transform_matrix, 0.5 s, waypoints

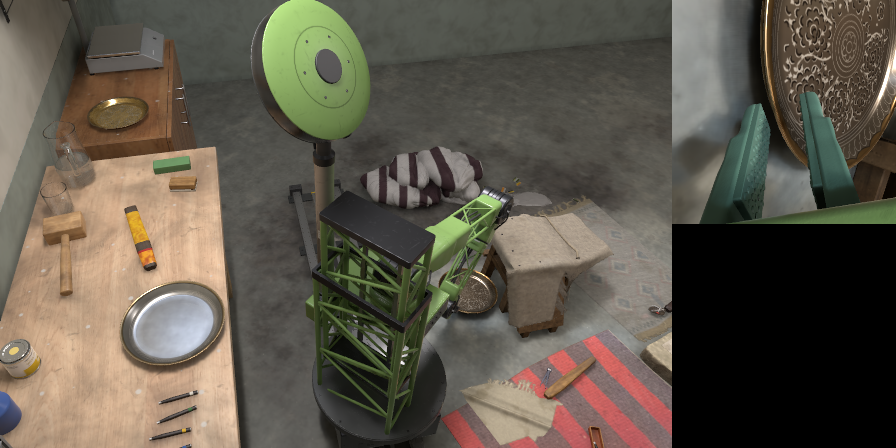R 608 -7 52, 68 2 -74, 74 2 68, 24. Base. Camera -909 -516 2013, 57 45 -69, 62 -78 0
matrix: -0.032 0.735 0.677 0.608 0.999 0.021 0.025 -0.007 0.004 0.677 -0.736 0.052; gripper: 0.024
base: 0.000 0.000 0.000

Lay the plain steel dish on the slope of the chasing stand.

matrix: -0.031 0.888 0.459 0.628 1.000 0.027 0.016 -0.007 0.002 0.459 -0.888 0.240
